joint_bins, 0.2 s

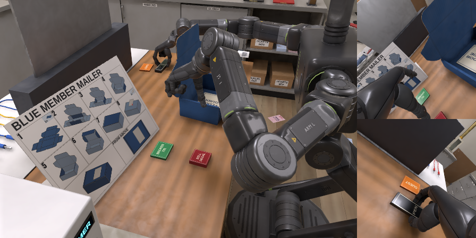R joints 88 41 -81 59 67 -56 27, 701 -341 17, 0 0 -100, 100 -8 0, 35, tips 15 22 124, 23 72 125, 6 72 125, -10 41 66, -22 39 59. L joints 94 62 -58 124 82 -88 40, 435 216 190, -1 0 -100, -94 34 1, 96, tips 15 12 123, 24 -104 125, 6 -106 125, -10 -40 66, -22 -39 59. Torso joints 224. Base. Camera 265 913 637, 22 -78 -59, -96 -27 0

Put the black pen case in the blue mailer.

128 128 128 128 128 128 128 50 128 127 128 128 127 128 128 127 128 128 128 128 128 128 128 128 128 128 128 128 128 128 255 128 128 128 128 128 128 128 128 128 128 128 128 128 128 128 128 128 128 128
